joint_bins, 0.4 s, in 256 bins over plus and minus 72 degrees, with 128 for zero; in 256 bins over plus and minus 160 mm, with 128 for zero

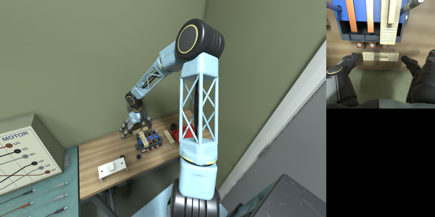R joints 45 37 44 119 -40 40 -53, 616 -95 900, 0 1 -100, 20 98 1, 120, tips 0 -73 176, 30 125 157, 0 70 178, -30 124 157. Torso joints 488. Camera 8 153 1648, 61 -44 -66, -59 -81 0

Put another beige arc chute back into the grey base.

126 130 126 128 126 126 130 200 128 128 128 128 128 128 128 128 128 128 128 128 128
